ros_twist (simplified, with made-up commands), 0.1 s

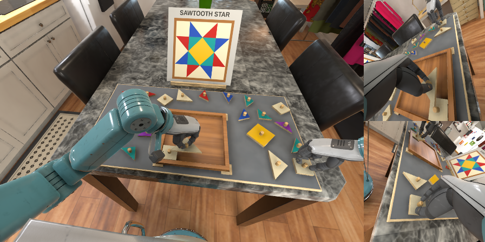R 378 -339 948, 0 0 -100, 50 87 0, 10, tips 15 29 125, 16 64 125, 6 44 74. L 380 29 984, 1 -2 -100, -59 80 -3, 1, tips 15 -36 124, 16 -57 125, 7 -45 62. Base. Camera 123 10 1418, 62 8 -78, 13 -99 0

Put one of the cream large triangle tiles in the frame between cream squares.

right_twist: {linear: {x: 0.000, y: 0.000, z: 0.000}, angular: {x: 0.00, y: 0.00, z: 0.00}}
right_gripper: {position: 0.010}
right_thumb: {thumb_x: 0.000, thumb_y: 0.000, thumb_z: 0.000}
right_index: {index_x: 0.000, index_y: 0.000, index_z: 0.000}
right_middle: {middle_x: 0.000, middle_y: 0.000, middle_z: 0.000}
left_twist: {linear: {x: -0.039, y: -0.060, z: -0.003}, angular: {x: -0.04, y: -0.01, z: -0.07}}
left_gripper: {position: 0.001}
left_thumb: {thumb_x: 0.000, thumb_y: 0.000, thumb_z: 0.000}
left_index: {index_x: 0.000, index_y: 0.000, index_z: 0.000}
left_middle: {middle_x: 0.000, middle_y: 0.000, middle_z: 0.000}
cmd_vel: {linear: {x: 0.000, y: 0.000}, angular: {z: 0.00}}
